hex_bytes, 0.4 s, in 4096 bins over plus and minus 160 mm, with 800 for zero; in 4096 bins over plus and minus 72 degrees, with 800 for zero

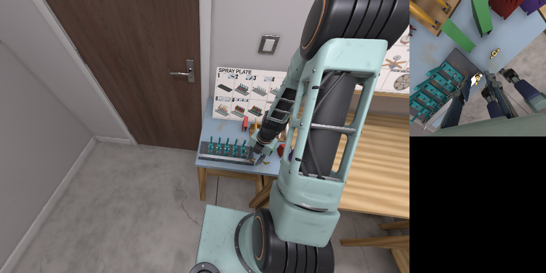R 242 690 360, 0 100 -1, 78 -1 -62, 39. Base. Camera 741, 0 81 59, 100 0 0

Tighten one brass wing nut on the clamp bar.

800800800804804249B6E800800800
